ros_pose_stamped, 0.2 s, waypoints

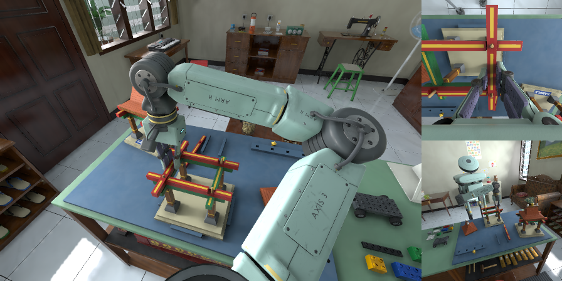R 576 85 193, -1 1 -100, 34 94 0, 15. Base. Camera 240 -5 566, 75 -4 -66, -6 -100 0
pose: {position: {x: 0.5763, y: 0.0847, z: 0.1934}, orientation: {x: -0.173, y: -0.985, z: -0.003, w: 0.005}}
gripper: {position: 0.0151}
base: {forward: 0.0000, left: 0.0000, turn_left: 0.000}

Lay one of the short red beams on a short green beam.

pose: {position: {x: 0.5763, y: 0.0847, z: 0.1823}, orientation: {x: -0.174, y: -0.985, z: -0.002, w: 0.001}}
gripper: {position: 0.0002}
base: {forward: 0.0000, left: 0.0002, turn_left: 0.000}
